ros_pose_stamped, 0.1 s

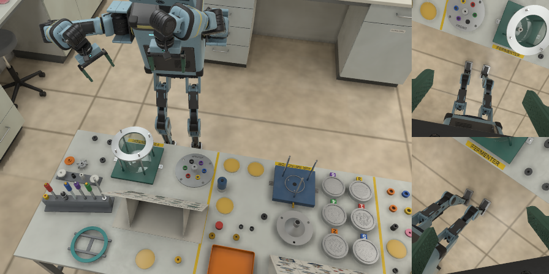R 365 -271 426, 1 32 -95, 64 -73 -24, 110. L 507 75 602, 0 0 -100, 0 -100 0, 110. Base. Camera 1509 302 1539, -59 -4 -81, -8 100 0
right_pose: {position: {x: 0.3650, y: -0.2712, z: 0.4258}, orientation: {x: -0.929, y: -0.333, z: -0.059, w: 0.149}}
right_gripper: {position: 0.1100}
left_pose: {position: {x: 0.5074, y: 0.0755, z: 0.6021}, orientation: {x: 1.000, y: 0.001, z: 0.002, w: 0.002}}
left_gripper: {position: 0.1100}
base: {forward: 0.0000, left: 0.0000, turn_left: 0.000}

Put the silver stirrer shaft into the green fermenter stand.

right_pose: {position: {x: 0.3610, y: -0.2566, z: 0.4191}, orientation: {x: -0.914, y: -0.389, z: -0.044, w: 0.112}}
left_pose: {position: {x: 0.5074, y: 0.0755, z: 0.6012}, orientation: {x: 1.000, y: 0.001, z: 0.001, w: 0.002}}
